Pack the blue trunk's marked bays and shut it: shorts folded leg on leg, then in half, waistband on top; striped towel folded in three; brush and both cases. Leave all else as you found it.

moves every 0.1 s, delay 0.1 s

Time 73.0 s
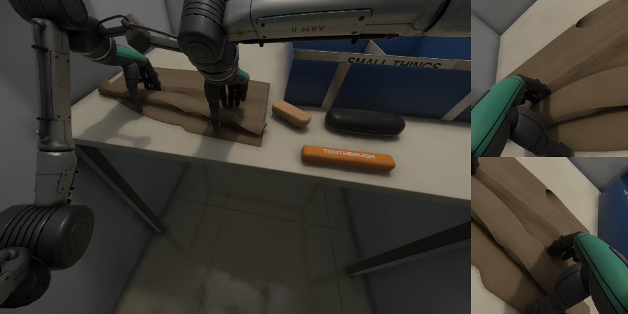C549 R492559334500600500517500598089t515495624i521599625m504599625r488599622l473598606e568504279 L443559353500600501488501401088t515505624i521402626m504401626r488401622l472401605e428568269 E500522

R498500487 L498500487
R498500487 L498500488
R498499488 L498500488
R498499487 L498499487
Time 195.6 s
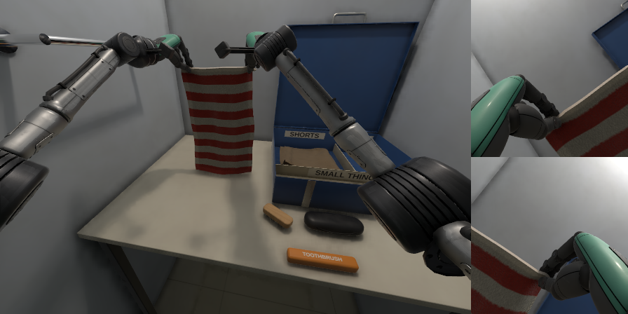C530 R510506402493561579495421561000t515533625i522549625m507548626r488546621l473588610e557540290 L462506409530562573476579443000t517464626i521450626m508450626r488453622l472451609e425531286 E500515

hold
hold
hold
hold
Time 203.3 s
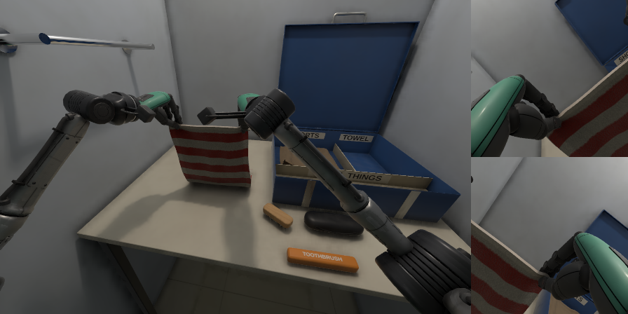C530 R505542367495579561493438578000t515533625i521549625m507548626r488546621l473588610e570568282 L456542375524579557469562427000t517464626i521450625m508450626r488453622l472451609e404569269 E500515

Le527518505
Le529517505
Le522512504
hold
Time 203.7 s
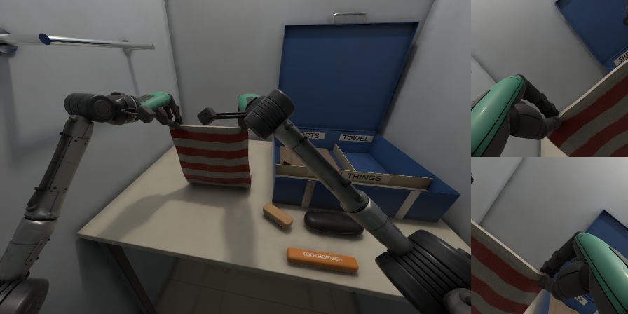C530 R505542367495579561493438579000t515533625i521549625m507548626r488546621l473588610e570568282 L456542375524579556469561427000t517464626i521450625m508450626r488453622l472451609e415576272 E500515

hold
hold
hold
hold
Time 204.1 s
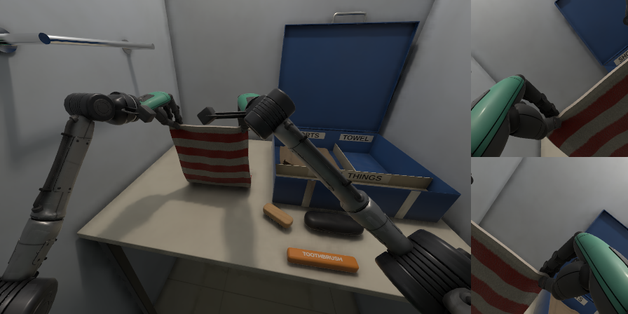C530 R505542367495579561493438578000t515533625i521549625m507548626r488546621l473588610e570568282 L456542375524579557469561427000t517464626i521450625m508450626r488453622l472451609e418577272 E500515

R500501498 L499500499
R499506493498500500500 L499506493499500501500
R498512487497500500500e505504496 L498513487497500501500
R498516484496500500500 L498516484496500502500
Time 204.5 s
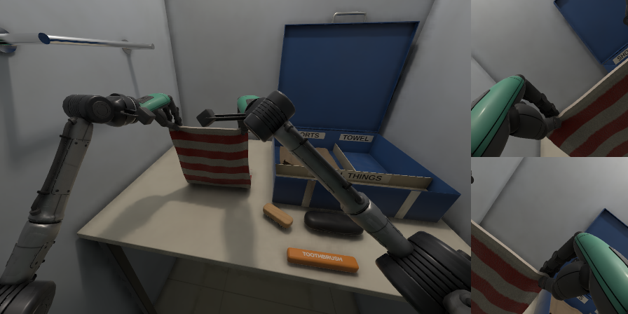C530 R504544366495580560493440580000t515533625i521549625m507547626r488546621l473588610e570568282 L456544373523580556469560427000t517464626i521450625m508450626r488453622l472451609e417578271 E500515

R498516484495500500500 L498516483496500502500
R498517484495500499500 L498517483496500502500
R497517484496500499500 L497517484496500502500
R497516484496500499500 L497516484496500502500
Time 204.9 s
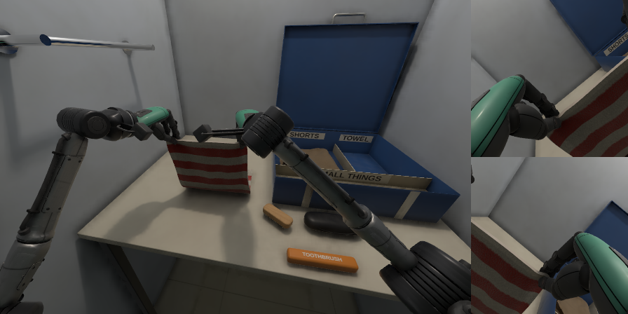C530 R503552359495583555493445583000t515533625i521549625m507547626r488546621l473588610e571572280 L455552366521583551468556423000t517464626i521450625m508450626r488453622l472451609e414582266 E500515

R498516484495500500500 L498516484495500501500
R498516484495500500500 L498516484495500501500
R497517484495500500500 L498517484496500502500
R497516484496500499500 L498517484496500502500
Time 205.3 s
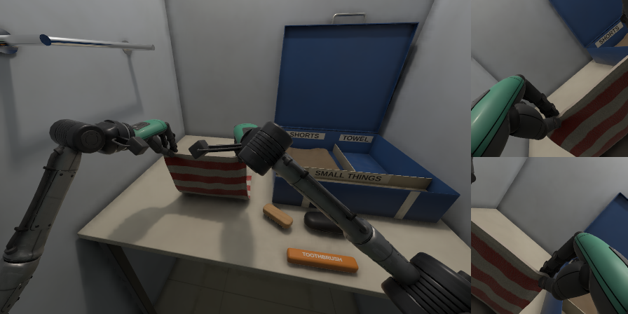C530 R502559352495587550493450586000t515533625i521549625m507547626r488546621l473588610e572575277 L454559359519587546467550420000t517464626i521450625m508450626r488453622l472451609e412585261 E500515

R497516484496500499500 L498516484496500502500m497512494
R498516484495500499500 L498516484496500502500
R497517484495500500500 L498516484496501502500
R498517484495500500500e503506495 L497516484495501502500
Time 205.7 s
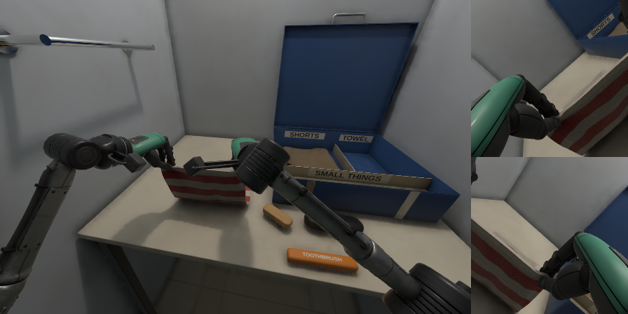C530 R501566345496590544492455589000t515533625i521549625m507547626r488546621l473588610e572579275 L453566353517589542466545418000t517463625i521451625m506450626r488453622l472451609e409589256 E500515

R497516484496500500500 L497516484495500502500m499513493
R498516484496500499500 L498517484496500502500
R498515485496500499500 L498516485496500501500
R499510490 L499510490t503462480i498520490
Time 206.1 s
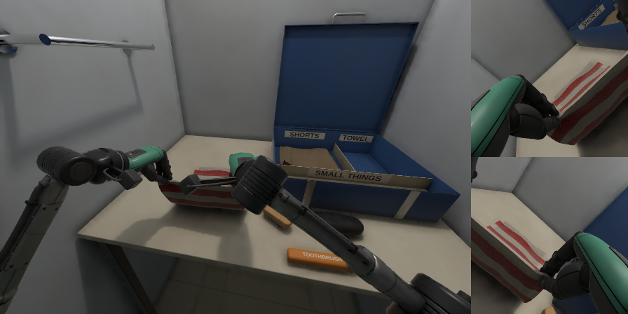C530 R500573338497592539492461592000t515533625i521549625m507547626r488546621l473588610e573582272 L452573346515592536464539415000t517462625i521451625m503452626r488453622l472451609e407591250 E500515

R499503496498500500500
L500499500500500501500
L500499500
hold
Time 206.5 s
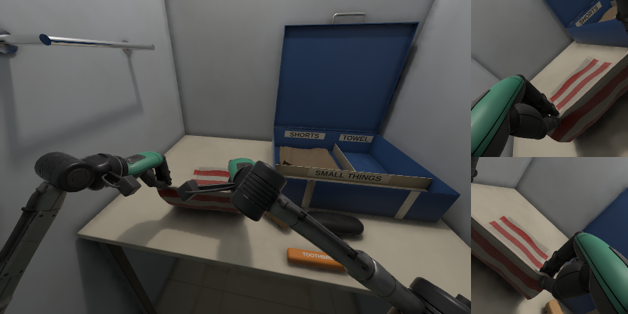C530 R500575337497593537492463593000t515533625i521549625m507547626r488546621l473588610e573583272 L452575344514593535464538415000t517462625i521451625m503452626r488453622l472451609e406592248 E500515

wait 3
R499502494 L499502494499500500500
R498505487498500500500 L498505487498500501500
R498507484497500500500 L497507484497500501500
R498507484497500500500 L498506484497500501500
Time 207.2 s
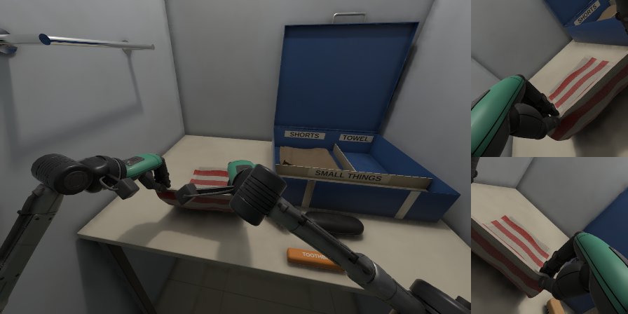C530 R499576334497593536492464593000t515533625i521549625m507547626r488546621l473588610e573584271 L451576342514593533464536414000t517462625i521451625m503452626r488453622l472451609e405592246 E500515

R498507485497500499500 L498507485497500501500
R498507485497500499500 L498506485497500501500
R497506484497499500500 L498506484497500501500
R497506484497500500500 L498506484498500501500e498504489
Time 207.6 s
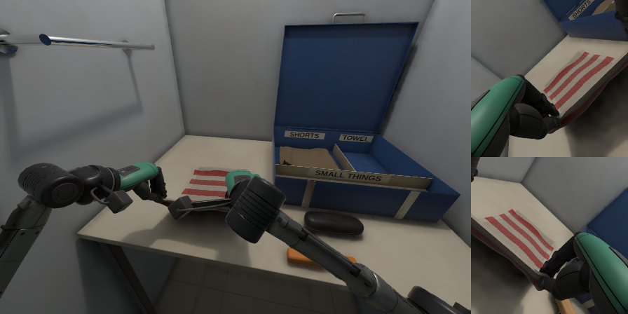C530 R498579328497595532492468594000t515533625i521549625m507547626r488546621l473588610e572586269 L450579335513595530463532413000t517462625i521451625m503452626r488453622l472451609e403593241 E500515

R497506484497500500500e500502499 L497507484498500502500e499504489
R498507485497500499500 L497507485497500502500
R498506485497500499500 L498506485497500501500
R498506485497500500500 L498506485497500501500
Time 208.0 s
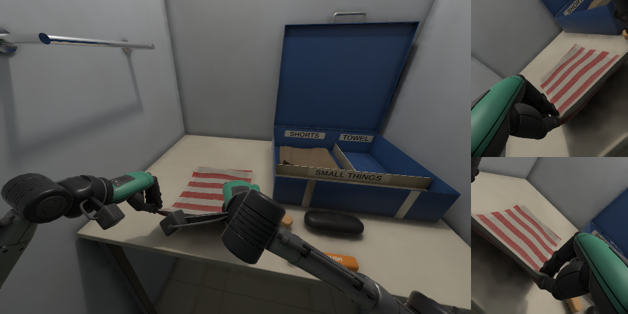C530 R497581321497596529492471595000t515533625i521549625m507547626r488546621l473588610e572587268 L449581328511596527463529412000t517462625i521451625m503452626r488453622l472451609e402594236 E500515

R498504490498500500500 L499504490
hold
hold
hold
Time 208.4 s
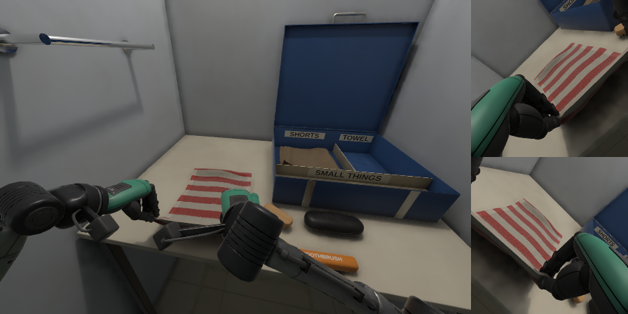C530 R497583317498597526492474596000t515533625i521549625m507547626r488546621l473588610e571588267 L449583324510597524463526411000t517462625i521451625m503452625r488453622l472451609e402595234 E500515

hold
hold
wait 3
R502498507499500500500 L500498507499500500500
R503497514498500500500 L502497514498500501500
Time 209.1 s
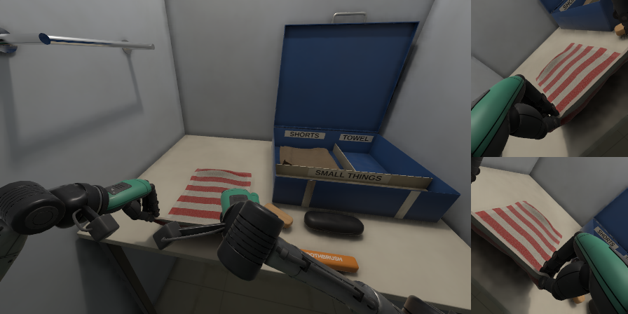C530 R497583317498597526492474596000t515533625i521549625m507547626r488546621l473588610e571588267 L449583324510597524463526411000t517462625i521451625m503452625r488453622l472451609e402595234 E500515

R503497518497500500500 L503497519498500501500
R503497519 L502497519498500501500
R503496518498500500500 L502497518498500501500
R503496517498500500500 L502497517498500501500
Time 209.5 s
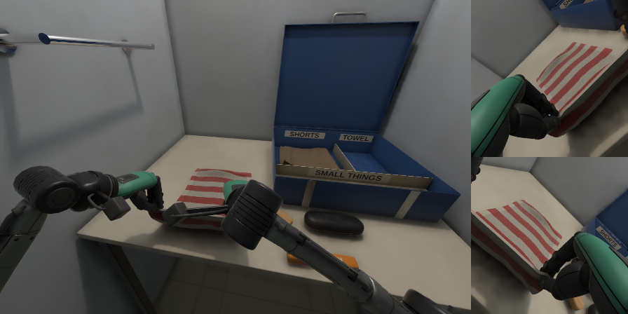C530 R498582324498597523492477597000t515533625i521549625m507547626r488546621l473588610e570587269 L450582331509597521462523410000t517462625i521451625m503452625r488453622l472451609e403592241 E500515

R503498516497500500500 L502498516498500501500
R503500516497500500500 L502499516498500501500
R503501515497500500500 L502501515498499501500
R502501515498500500500 L502501515497499501500
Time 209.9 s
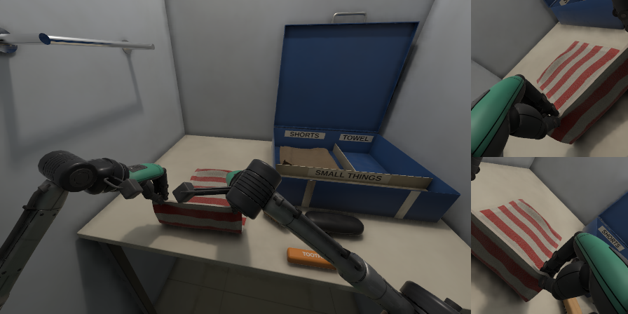C530 R499582331498598519492481598000t515533625i521549625m507547626r488546621l473588610e569585271 L451582338508598518462519410000t517462625i521451625m503452625r488453622l472451609e405590249 E500515

R503500515498500499500 L502501515497500501500
R503500515497500499500 L502500515498500502500
R503501515497500500500 L502501515498500501500
R502501515497500500500 L502501515498500501500
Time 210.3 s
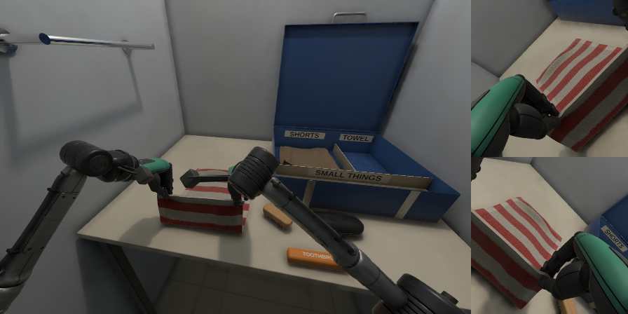C530 R500582337499599515492485599000t515533625i521549625m507547626r488546621l473588610e568583273 L452582344506599514461515409000t517462625i521451625m503452625r488453622l472451609e407587255 E500515

R502504514497499500500 L502504514498500501500
R503507514498499500500e501495503 L502507514498500501500
R503508514498499500500 L502508514498500501500
R503508514498500500500 L502508514498500501500
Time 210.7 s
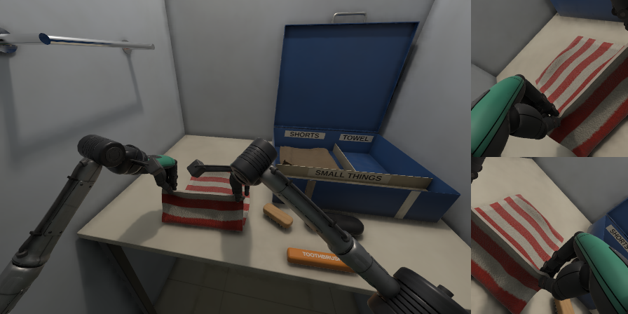C530 R501584343499599510491489599000t515533625i521549625m507547625r488546621l473588610e567581275 L453584350504599510461511409000t517462625i521451625m503452625r488453622l472451609e410585260 E500515

R502509514498500500500 L502509514498501501500
R503510514498499500500 L502509515498501501500
R503509515498499500500 L502509515498500501500
R503509514498500499500 L502508514498500501500
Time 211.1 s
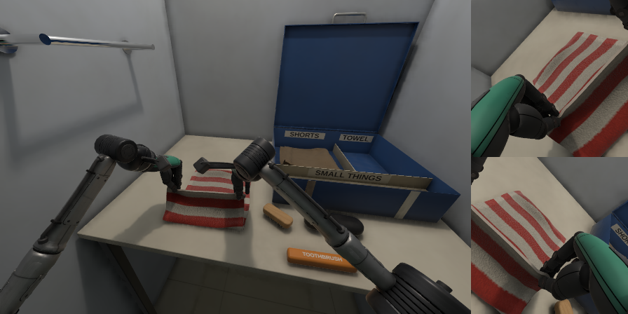C530 R502588349499600507490493599000t515533625i521549625m507547625r488546621l473588610e566580276 L454588356503600506460507409000t517462625i521451625m503452625r488453622l472451609e413583264 E500515

R502510513498500499500 L501510512
R502512511 L501512511499500501500
R502513511499500500500 L501513511499500501500
R503514510498500500500 L501513511499500501500
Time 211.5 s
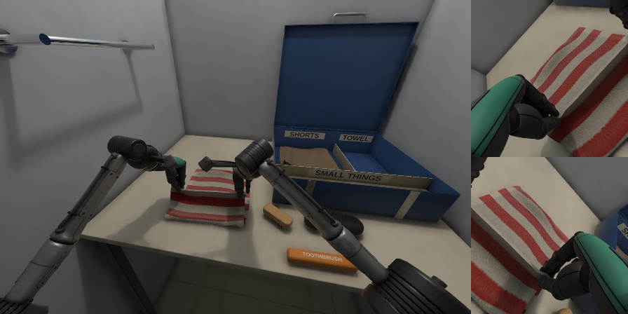C530 R502592354500600504489496599000t515533625i521549625m507547625r488546621l473588610e565579277 L454593362502600504460504409000t517462625i521451625m503452625r488453622l472451609e416582267 E500515

R502513511 L501513511499500501500
R502513511498500500500 L501513510498500501500
R502513510 L501512510
R502512509499500500500 L501511510499500501500
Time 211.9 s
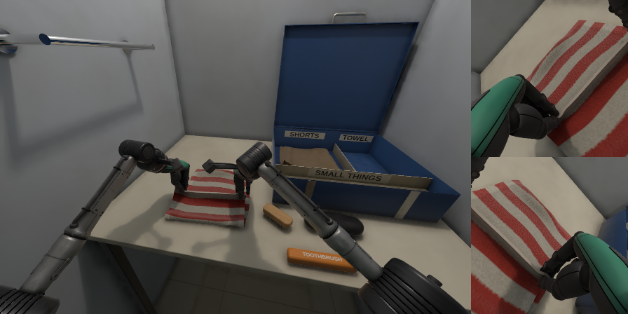C530 R503598359500600501490499599000t515533625i521549625m507547625r488546621l473588610e563579277 L455598366501600501459501409000t517462625i521451625m503452625r488453622l472451609e419581270 E500515

R502508506 L501508506
hold
hold
L499499500
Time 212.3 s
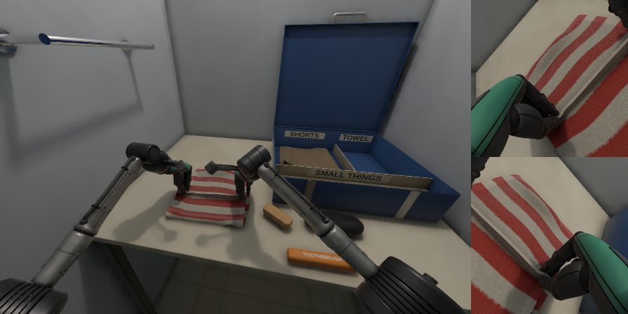C530 R503602361500600500489500599000t515533625i521549625m507547625r488546621l473588610e562578277 L456602369500600500459500409000t517462625i521451625m503452625r488453622l472451609e421580271 E500515

hold
hold
R502501501 L501500501
R504502501 L503501501
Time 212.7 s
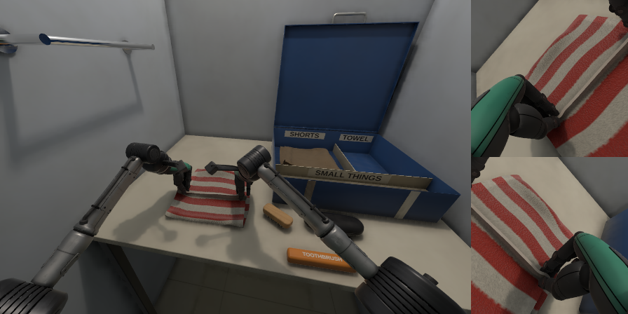C530 R503602361500600501490499599000t515533625i521549625m507547625r488546621l473588610e562578277 L456602369500600500459500409000t517462625i521451625m503452625r488453622l472451609e421580271 E500515

R505502502 L503502502
R504502502 L503502502
R504502502 L503502502
R504502502 L503502502
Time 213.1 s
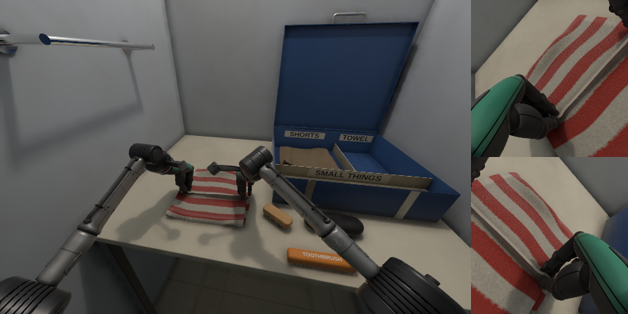C530 R505603362500600500490500599000t515533625i521549625m507547625r488546621l473588610e563579277 L457603370500600500459500409000t517462625i521451625m503452625r488453622l472451609e422580272 E500515

R503501501
hold
hold
R501500502t504538482r499501500 L500499502t503463481m502510495l500499500
R502500504t503526490i499493497m498500498r499504500l499502499 L501500504t501476489i499509496m501501498r499492501l498494501
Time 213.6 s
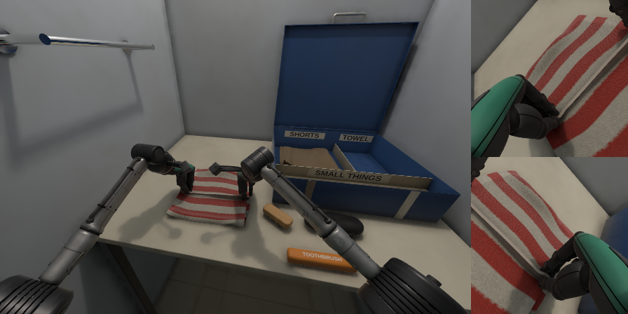C530 R506603363500600500490500599000t515533625i521549625m507547625r488546621l473588610e563579277 L458603370500600500459500409000t517462625i521451625m503452625r488453622l472451609e422580272 E500515

R502499505t500500498i500514501m498517501r498521502l500495501 L501500506t499504498i500487501m500487500r499478501l497481502
R501499505t500481500i500529501m499529501r499534502l501491500 L501500505t498523500i500471501m500470501r499467501l500469500
R501499505t500475500i500528499m499525500r499526501l501496499 L501499505t499528500i500471499m501472500r501479499
R500499505i500518499m499514499r501510499l500501498 L501499505t499521500m501484499
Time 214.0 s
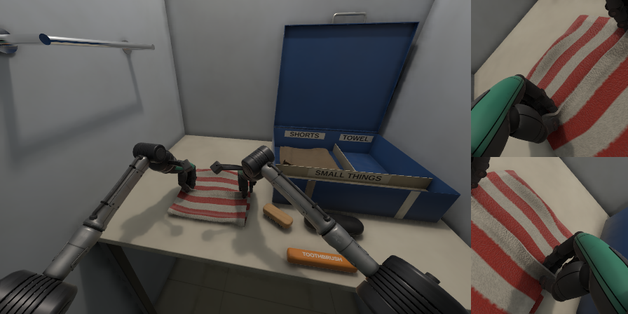C530 R506603365500600500490500599017t515531624i521563626m505563626r486567623l472582611e562578278 L458603372500600500459500409015t516467624i521437627m503437626r487431624l470432611e423579273 E500515

R501500506t500493499m499508499r501504498 L501499505t500508499i500494499m501494499r501496498l502495499
R500500506t500499500m500504500 L501500505t500501500l501498499
R501500505 L502500505
R500499504 L501499506
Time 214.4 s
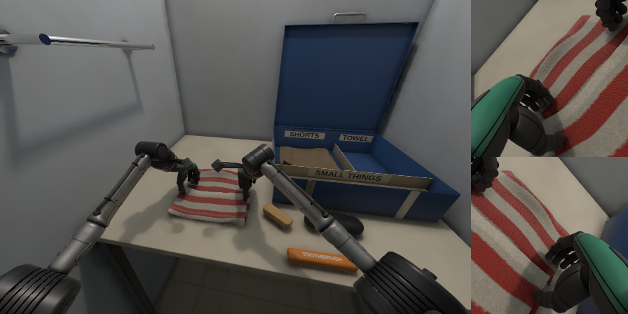C530 R507603367500600500490500599052t515513624i521581626m504580625r487580622l472582609e561577278 L458603374500600500459500409052t515487624i521419625m504420625r488420621l473418609e425577275 E500515

R501499505 L501499505
R501499505 L501500505
R501499505 L501500505
R500500505 L501499505
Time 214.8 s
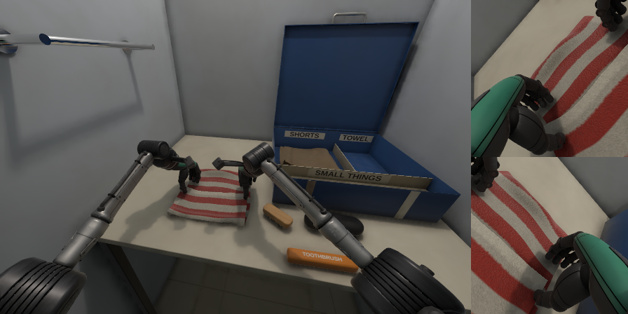C530 R507603369500600500490500599052t515513624i521581626m504580625r487581621l472582609e560575279 L459603377500600500459500409052t515487624i521420625m504420625r488419621l473418609e426575276 E500515

R501500505 L501499505500499499500
R501500505 L501500505
R501500505 L500500506
R500499505 L500499506
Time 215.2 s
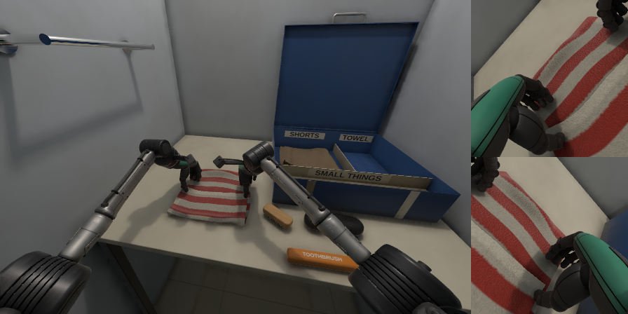C530 R507603372500600500490500599052t515513624i521581626m504580625r487581621l472582609e559574280 L459603379500600500460500408052t515487624i521420625m504420625r488419621l473418609e428574278 E500515

R501499506 L501499506
R501499507 L502500506
R501500507 L501499506
R501499507 L501499507
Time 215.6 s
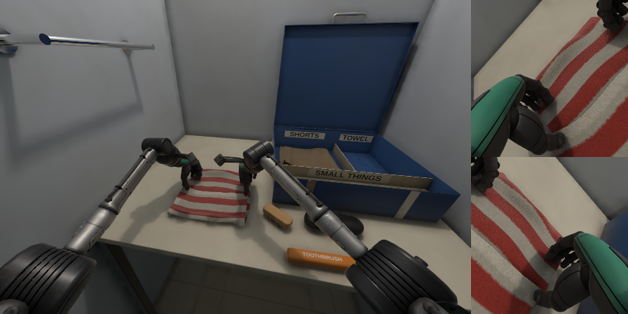C530 R508603374500600500490500599052t515513624i521581626m504580625r487581621l472582609e558573281 L460603382500600500460500408052t515487624i521420625m504420625r488419621l473418609e430571280 E500515

R502499507 L501499507
R501499506 L501499507
R501499506 L501499507
R501498507 L501498507
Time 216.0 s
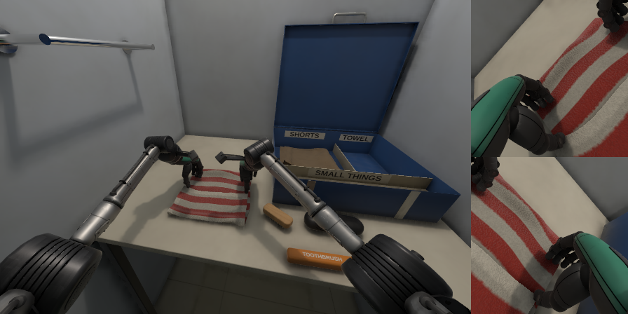C530 R508603377500600500490500599052t515513624i521581626m504580625r487581621l472582609e556570282 L460603384500600500460500408052t515487624i521420625m504420625r488419621l473418609e432568282 E500515

R501494506 L501495505
R501490504 L501490504
R501488503 L501488503
R501488503 L501487503
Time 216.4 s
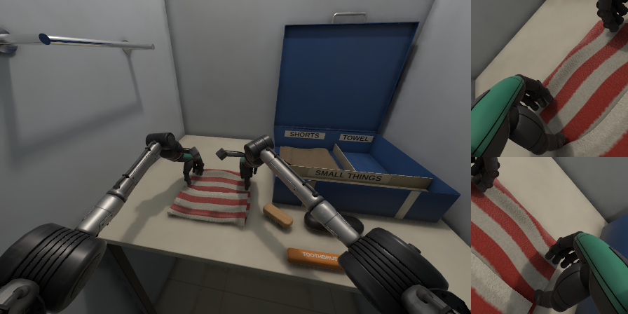C530 R508601380500600500490500599052t515513624i521581626m504580625r487581621l472582609e555568283 L460601387500600500460500408052t515487624i521420625m504420625r488419621l473418609e434564284 E500515

R500488503 L500488503
R500489502 L500489503
R500492501 L500493502
hold
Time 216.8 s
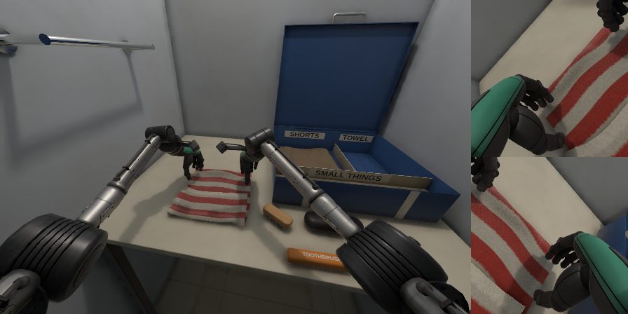C530 R509597381500600500490500599052t515513624i521581626m504580625r487581621l472582609e554565285 L460597388500600500460500408052t515487624i521420625m504420625r488419621l473418609e435561285 E500515

R500500500
hold
hold
B504500500
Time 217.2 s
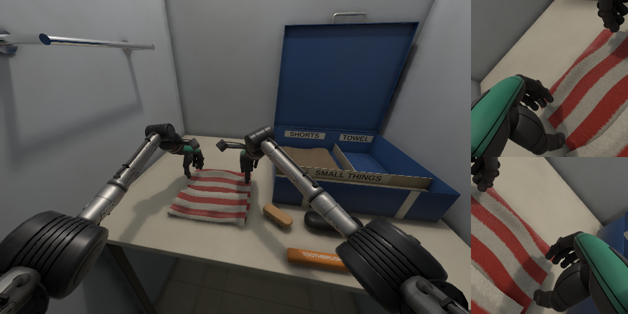C530 R509596381500600500490500599052t515513624i521581626m504580625r487581621l472582609e554565285 L461596389500600500460500408052t515487624i521420625m504420625r488419621l473418609e435560285 E500515

B512499500
L500500501 B520498500
B525498500
B525498500
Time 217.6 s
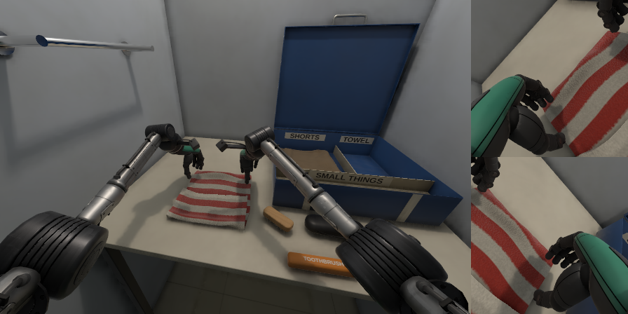C530 R509595381500600501490499599052t515513624i521581626m504580625r487581621l472582609e554565286 L461596389500600500460500408052t515487624i521420625m504420625r488419621l473418609e436560286 E500515

B522498500
B516498500
B508499500
hold
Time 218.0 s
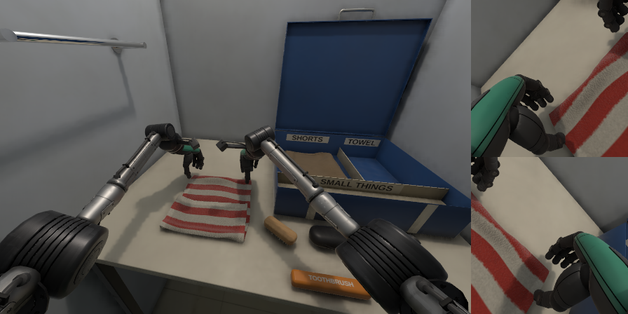C530 R509596381500600500490500599052t515513624i521581626m504580625r487581621l472582609e554565284 L461596388500600500460500408052t515487624i521420625m504420625r488419621l473418609e435560285 E500515

hold
hold
hold
hold
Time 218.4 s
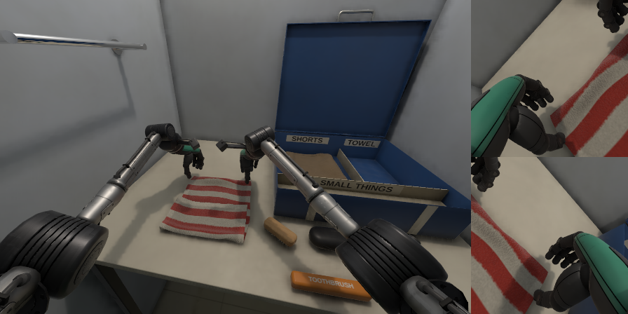C530 R509596381500600501490499599052t515513624i521581626m504580625r487581621l472582609e554565285 L461596389500600500460500408052t515487624i521420625m504420625r488419621l473418609e436560286 E500515

hold
hold
R499503499 L500503499
R498508500 L500508500
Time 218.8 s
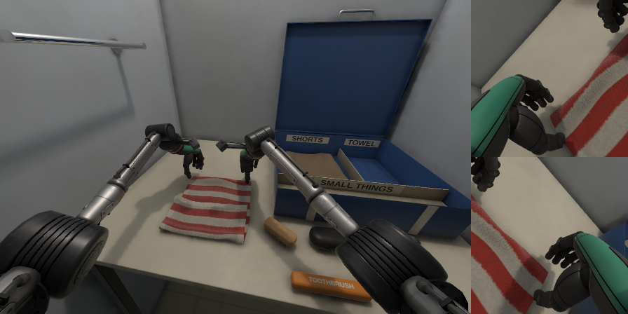C530 R509596381500600500490500599052t515513624i521581626m504580625r487581621l472582609e554565285 L461596389500600500460500408052t515487624i521420625m504420625r488419621l473418609e435560285 E500515

R498511500 L499511500
R498509500 L499510500
R498509500 L500509499
R498509500 L500509499
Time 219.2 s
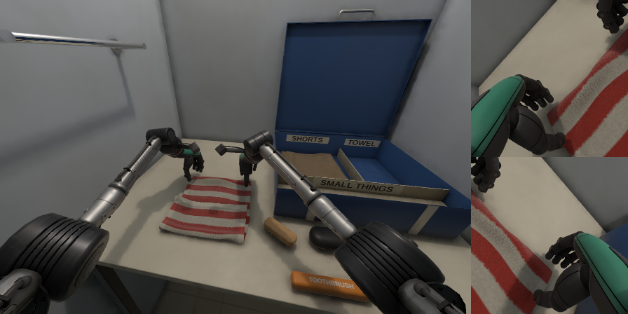C530 R508600381500600500490500599052t515513624i521581626m504580625r487581621l472582609e553566284 L460600389500600500460500408052t515487624i521420625m504420625r488419621l473418609e436561285 E500515

hold
R499502500 L500502500
hold
hold
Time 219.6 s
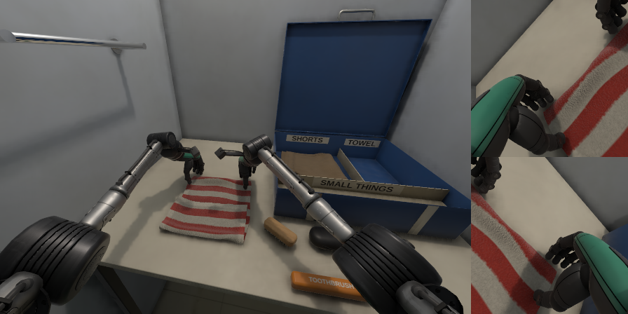C530 R507602381500600500490500599052t515513624i521581626m504580625r487581621l472582609e553567284 L460602388500600500460500408052t515487624i521420625m504420625r488419621l473418609e436562285 E500515

R500501499 L500501499
R500503498 L500503499
R500505498 L500505499
R500505499 L500505499
R500504499 L500505498
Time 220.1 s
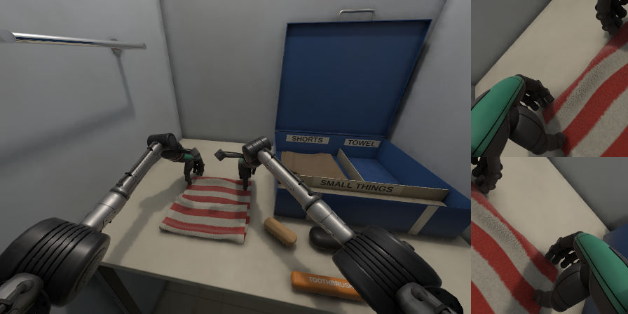C530 R507604381500600500490500599052t515513624i521581626m504580625r487581621l472582609e553567284 L460604388500600500460500408052t515487624i521420625m504420625r488419621l473418609e436563284 E500515

R500504498 L500504498
R500504498 L500504498
R500504499 L500504499
R500503499 L500503499
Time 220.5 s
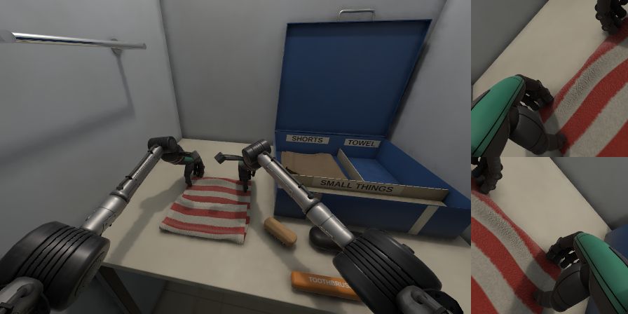C530 R507606380500600501489499599052t515513624i521581626m504580625r487581621l472582609e553569283 L460606388500600500460500409052t515487624i521420625m504420625r488419621l473418609e435564284 E500515

hold
hold
Ri500499500
Rt500503500i500497500m500497500r500497500l500497500 Lt500497500i500503500m500502500r500503500l500504500
R500501499t500505500i500495500m500495500r500495500l500495500 L499502498t500495500i500505500m500505500r500505500l500506500
